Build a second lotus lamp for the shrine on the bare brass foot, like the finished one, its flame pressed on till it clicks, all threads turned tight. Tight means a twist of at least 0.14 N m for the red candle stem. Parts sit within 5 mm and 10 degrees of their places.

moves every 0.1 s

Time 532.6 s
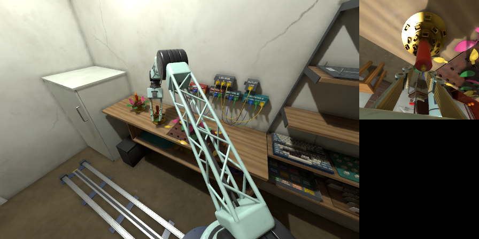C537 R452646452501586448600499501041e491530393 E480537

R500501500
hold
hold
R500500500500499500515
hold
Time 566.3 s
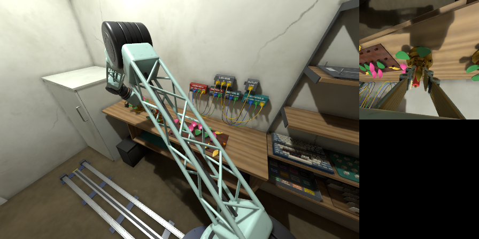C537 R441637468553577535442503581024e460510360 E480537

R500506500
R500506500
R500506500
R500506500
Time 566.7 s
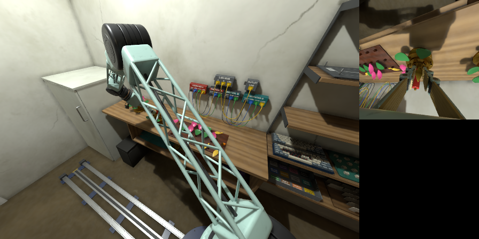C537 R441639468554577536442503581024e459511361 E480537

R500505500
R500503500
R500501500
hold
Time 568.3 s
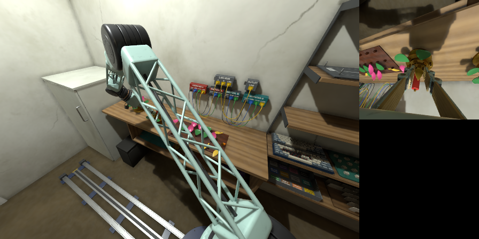C537 R440639467553577536442503581032e459510360 E480537

R495482495500501501500
R497476495501503502500
R498471493502505503500
R502470490503508505500
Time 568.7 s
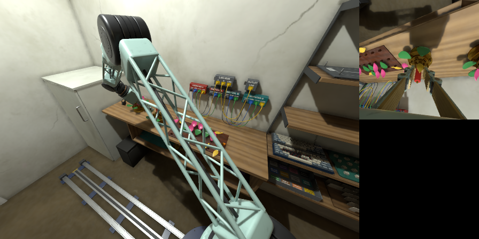C537 R438629465553577535444500583032e460505357 E480537

R508472489504510508500
R516475488505513510500
R520479487506516511500
R526486487506520513500
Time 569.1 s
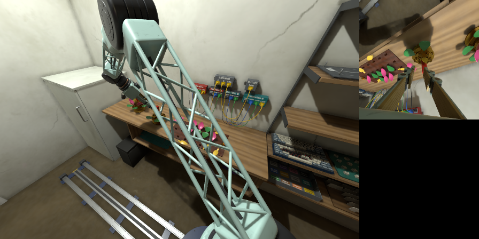C537 R443619460548581533460487591032e468494351 E480537

R530491486506523514520
R535495486507527516500
R537500485507530517500
R540503486507532517500
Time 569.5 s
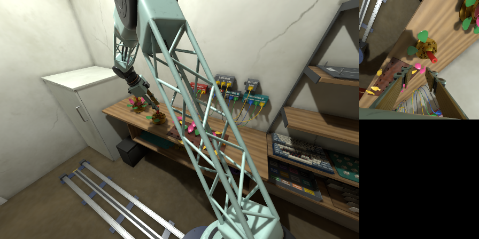C537 R457617454540588527500471596052e482483348 E480537

R539506487506532517500
R538508488505532516500
R538510488503533515500
R537511489502534514500
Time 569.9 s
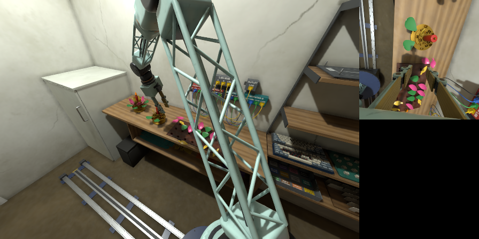C537 R473620448530594519549468581052e496476346 E480537

R537511490502534514500
R536510489502534513500
R536511489501534512500
R535512490500534510500
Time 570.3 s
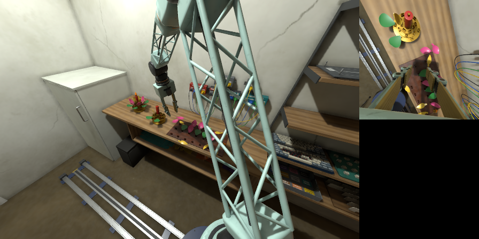C537 R488625444518598511586479546052e508472347 E480537

R536512490499535510500
R535512490498535509500
R537512489497535509500
R537514490497535507500
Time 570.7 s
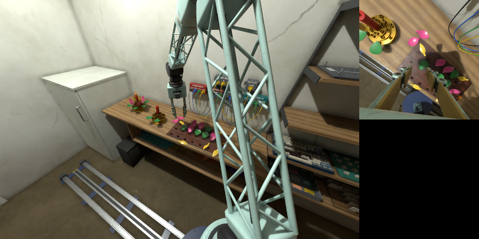C537 R503630440508600503600492498052e520471349 E480537

R538516489496533506500
R537521489496528505500
R536523489496522504500
R527526491497515502500
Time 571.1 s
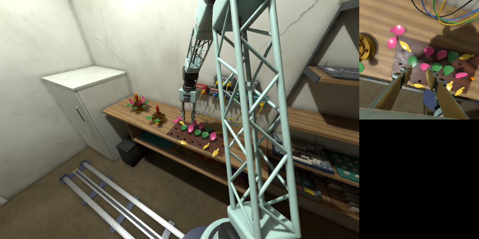C537 R518638435499600496591499458052e531472353 E480537

R518525494499508500500
R508520497500503499500
R503514499
R500508499
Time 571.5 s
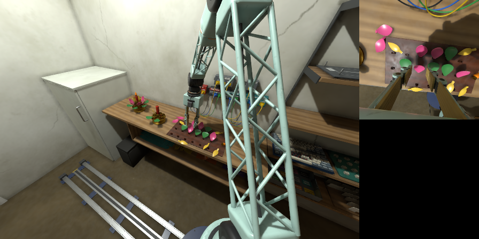C537 R523646433498600495587500451052e533475357 E480537

R500504500
R500501500
hold
hold
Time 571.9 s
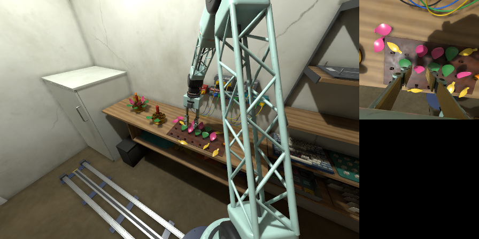C537 R523647433498600495587499451052e533476358 E480537

hold
hold
R500502500499500500500
R500506500
R500511500
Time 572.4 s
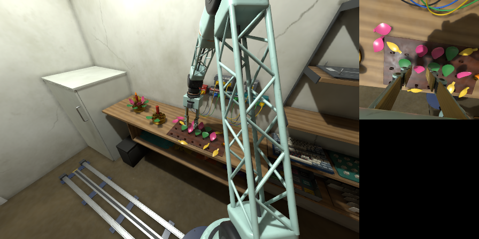C537 R523648433498600494587499451052e533476359 E480537

R500513500
R500512500
R500510500
R500506500
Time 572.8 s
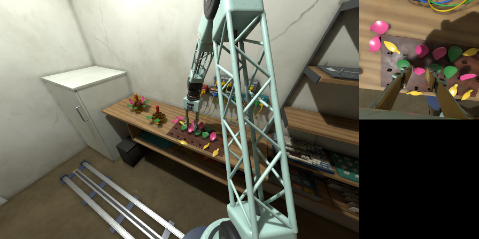C537 R523653433498600494587499451052e533479362 E480537

hold
R500501500
R500500500500500500482
hold
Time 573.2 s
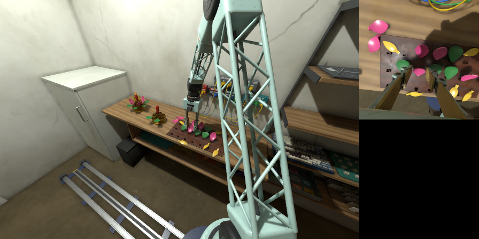C537 R523654433498600494587499451052e533479362 E480537

hold
hold
hold
hold
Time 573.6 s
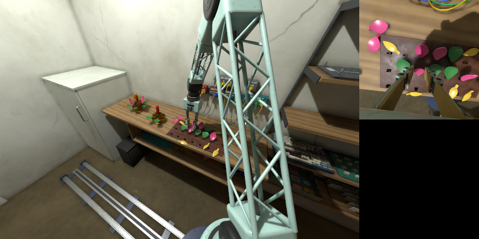C537 R523654433498600494587498451037e533479362 E480537

hold
hold
R500494500500500500495
R500488500
R500482500
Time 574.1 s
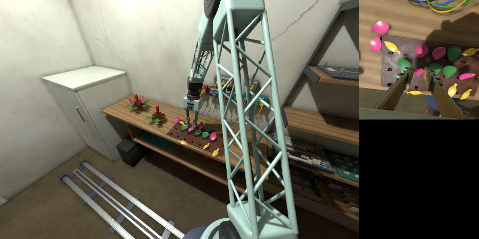C537 R523651433498600495587499451036e533478361 E480537

R499480501
R493477501499497500500
R485475503500492500500
R476478505500485500500
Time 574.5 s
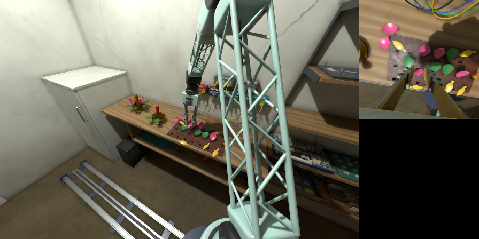C537 R519641434499600495591499458036e532474356 E480537

R470483506500477501500
R468490506500470502500
R469492506501466502500
R470494506501465503500
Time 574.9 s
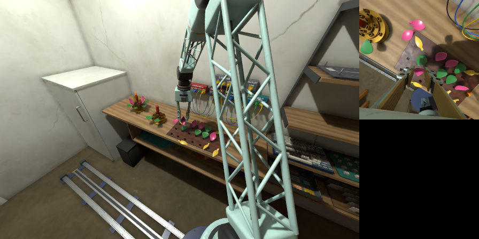C537 R506636437500600495600500500036e525474354 E480537

R471495506501464503500
R472497506501464503500
R472497506501464502500
R472496506501464502500
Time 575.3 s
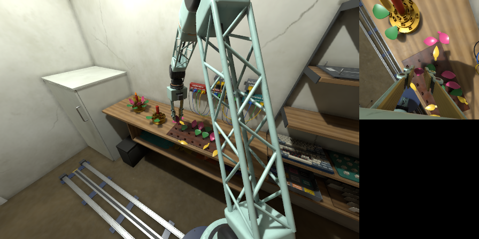C537 R494635439500600495587502550036e519475355 E480537

R472496506501464502500
R472497506501464502500
R472497506501465502500
R472497506501464502500
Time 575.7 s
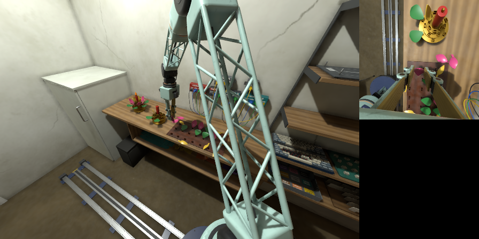C537 R483633442500600496551503586036e513477355 E480537

R472496506501464502500
R472497506501464502500
R471496505501465502500
R472497506501465502500
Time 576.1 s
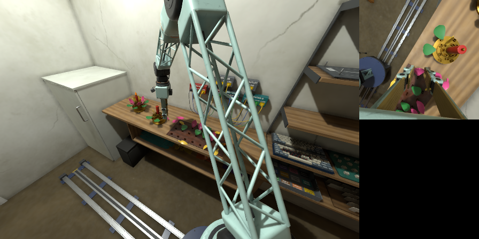C537 R471632444500600497502503600036e507479356 E480537

R472496506501464502500
R472497506501464502500
R472497505501464502500
R471497506501464502500
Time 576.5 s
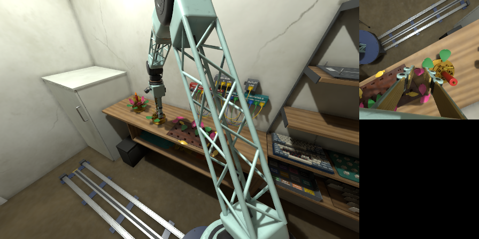C537 R459630447500600498451502587036e501482357 E480537

R470497507501465501500
R468498510501467501500
R467500512501470501500
R471503515501477501500
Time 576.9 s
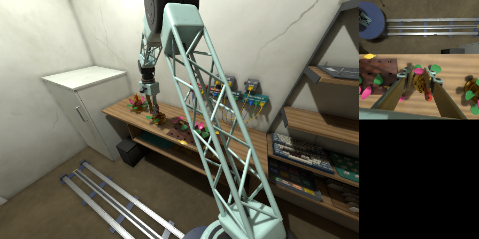C537 R447630451501600498418502557036e494487360 E480537

R477507517501485502500
R490512519501493502500
R500514518
R505512515501500501500
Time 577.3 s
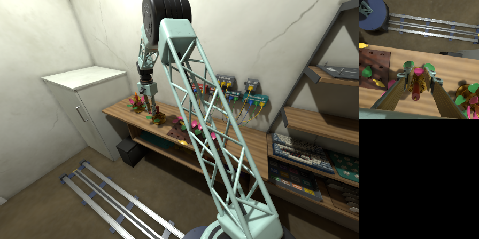C537 R443634458500600498413501549036e490494365 E480537

R505509510
R503505505
R502502502501500500500
R501500501
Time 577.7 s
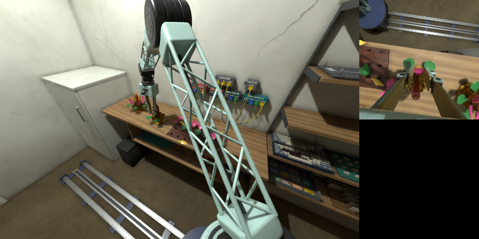C537 R444636460499600499413500548036e490496368 E480537

hold
hold
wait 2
R500500500500499500500
R500501500499498498500
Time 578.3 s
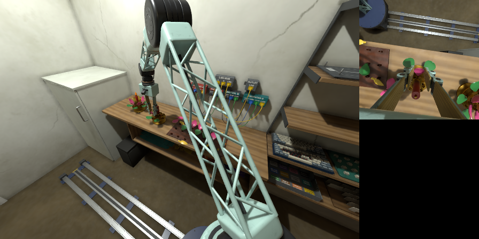C537 R444636461500600499412500548036e490496368 E480537

R500502500499497498500
R500503500
R500503500
R500504500
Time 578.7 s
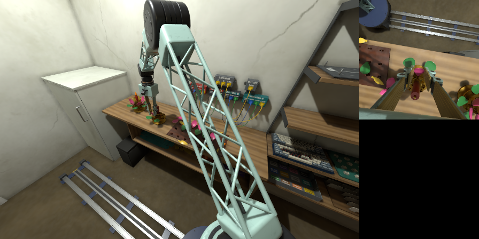C537 R444637461501600498411502546036e489497368 E480537

R500505500
R500505500
R500505500
R500505499
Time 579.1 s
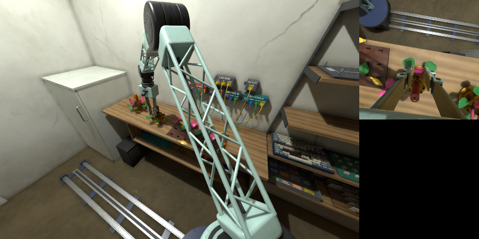C537 R444639461501600498411502546036e489498369 E480537

R500504499
R500504500
R500504500
hold
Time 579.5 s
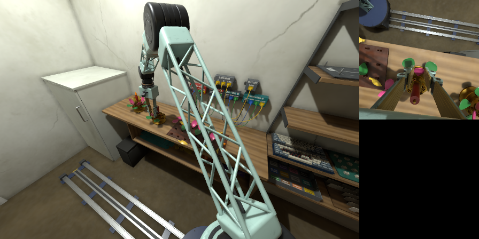C537 R444641460501600498411502546036e489499369 E480537

hold
hold
R500500500500500500515
hold
hold
